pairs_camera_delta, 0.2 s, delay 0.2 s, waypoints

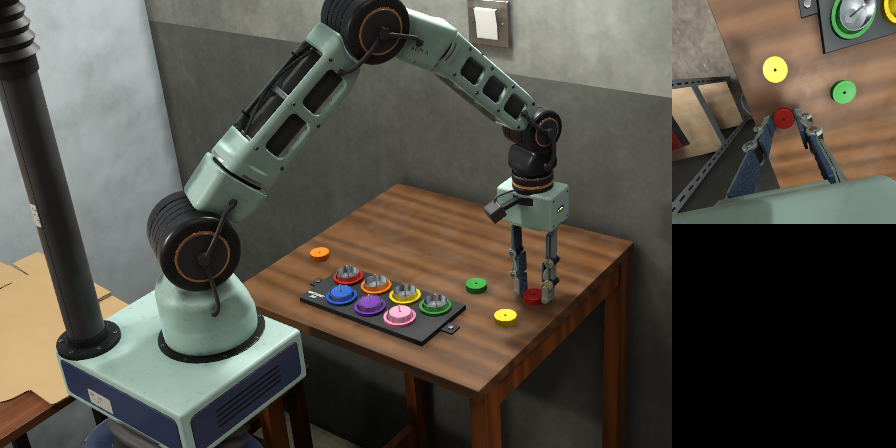R 324 100 1587, 11 88 46, -76 -22 61, 37. Base. Camera 882, -11 -88 -46

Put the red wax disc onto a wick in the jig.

position x=-2 y=-18 z=-9 grip=-4 | base forward=+0 left=+0 turn_left=+0.0
